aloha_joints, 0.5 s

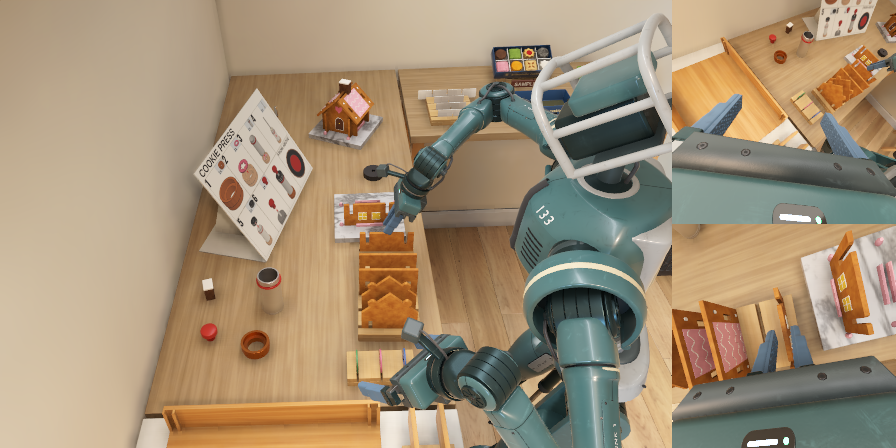R joints 78 55 -88 125 -122 73 60, 448 -171 110, 42 11 -90, 25 -97 -1, 20. L joints -25 59 72 133 -75 91 -6, 318 375 318, 65 -40 -65, -51 -86 2, 110. Torso joints 431. Base. Camera 217 917 1092, 24 -71 -66, -96 -29 -4
[-0.438, 1.029, 1.253, 2.315, -1.314, 1.580, -0.105, 1.00, 1.359, 0.952, -1.541, 2.176, -2.132, 1.276, 1.043, 0.18, 0.431, 0.000, 0.000, 0.000]

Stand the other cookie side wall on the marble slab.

[-0.439, 1.027, 1.252, 2.316, -1.315, 1.580, -0.107, 1.00, 1.325, 0.934, -1.554, 2.146, -2.159, 1.262, 1.029, 0.18, 0.432, 0.000, 0.000, 0.000]
